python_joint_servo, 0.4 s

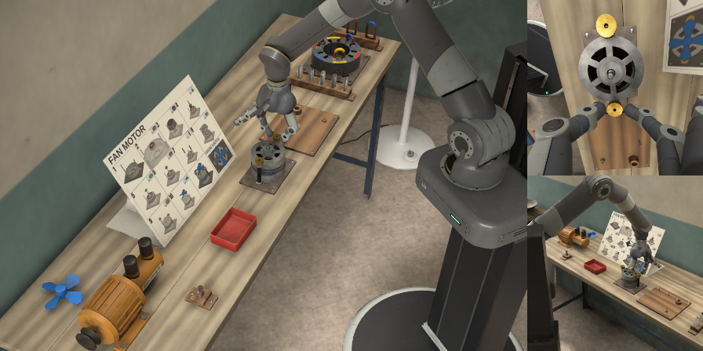R joints 81 48 22 93 -37 51 -2, 313 -538 112, 0 0 -100, 50 -86 0, 28, tips 0 -27 176, 30 122 160, 0 25 178, -30 122 159. Torso joints 829. Base. Camera 1038 910 1442, -31 -66 -68, -90 43 -1
arm.servo_j([1.408, 0.832, 0.383, 1.627, -0.647, 0.885, -0.026])
arm.gripper.move(0.028)
arm.move_thumb(0.000, -0.027, 0.176)
arm.move_index(0.030, 0.122, 0.160)
arm.move_middle(0.000, 0.025, 0.178)
arm.move_ring(-0.030, 0.122, 0.159)
torso.move(0.829)
base.move(0.000, 0.000, 0.000)

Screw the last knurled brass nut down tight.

arm.servo_j([1.505, 0.873, 0.527, 1.621, -0.821, 0.941, -0.714])
arm.gripper.move(0.020)
arm.move_thumb(0.000, -0.022, 0.176)
arm.move_index(0.030, 0.125, 0.157)
arm.move_middle(0.000, 0.019, 0.178)
arm.move_ring(-0.030, 0.125, 0.157)
